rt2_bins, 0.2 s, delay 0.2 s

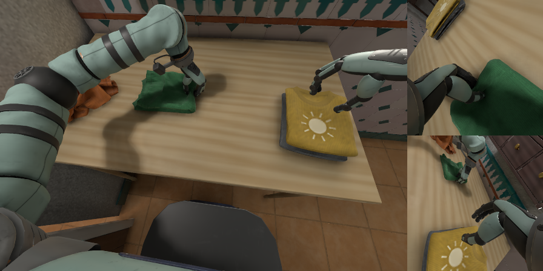R 437 -198 960, 0 1 -100, 76 65 0, 41, tips 13 12 104, 17 66 105, 3 66 105. L 554 116 807, -1 34 -94, 0 94 34, 8, tips 13 -28 105, 17 -50 106, 3 -48 106. Base. Head 8 48. Camera 218 10 1204, 41 9 -91, 13 -99 -4

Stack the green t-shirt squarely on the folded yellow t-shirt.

0 128 128 128 128 128 128 125 128 128 128 128 128 128 128 128 128 128 128 128 128 128 128 255 128 130 128 128 131 127 128 131 127 128 128 128 128 128
